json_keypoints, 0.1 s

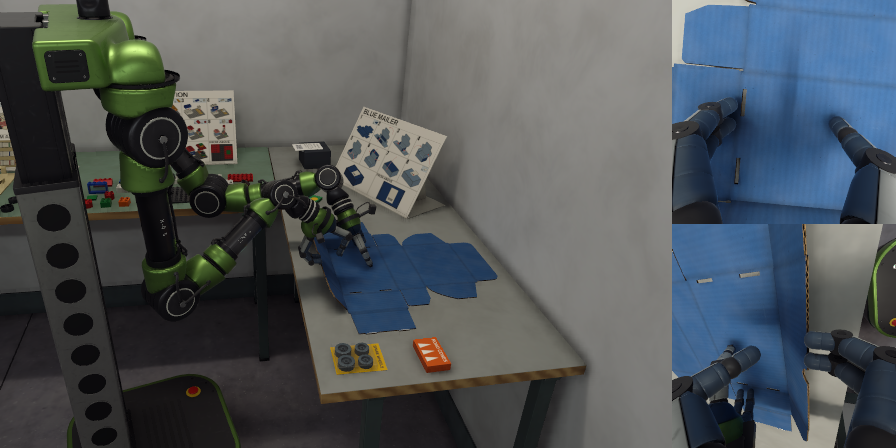R 500 -160 866, 27 -7 -96, -93 24 -28, 41, tips 0 -32 130, 12 27 129, -12 26 128. L 647 -86 821, 43 -7 -90, -23 -97 -4, 99, tips 0 58 145, 12 -57 147, -12 -60 145. Base. Camera -28 -1274 1613, 39 80 -46, 91 -42 4
{"right": {"points": [468.2, -152.0, 981.7, 528.6, -167.7, 874.8, 472.0, -152.9, 858.0], "thumb": [0.0, -31.5, 129.5], "index": [11.5, 26.7, 128.6], "middle": [-11.5, 26.2, 128.3]}, "left": {"points": [595.9, -77.7, 928.8, 633.3, -143.9, 818.5, 660.8, -27.9, 822.7], "thumb": [0.0, 58.2, 145.2], "index": [11.5, -56.7, 147.0], "middle": [-11.5, -59.9, 145.1]}, "base": [0.0, 0.0, 0.000]}

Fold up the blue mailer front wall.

{"right": {"points": [444.8, -145.3, 964.9, 504.4, -161.0, 857.9, 450.3, -146.8, 841.6], "thumb": [0.0, -31.2, 129.3], "index": [11.5, 25.4, 129.1], "middle": [-11.5, 24.3, 128.8]}, "left": {"points": [596.2, -78.0, 906.6, 631.2, -140.9, 793.9, 659.0, -26.3, 800.5], "thumb": [0.0, 58.2, 146.0], "index": [11.5, -57.1, 147.0], "middle": [-11.5, -56.7, 147.3]}}
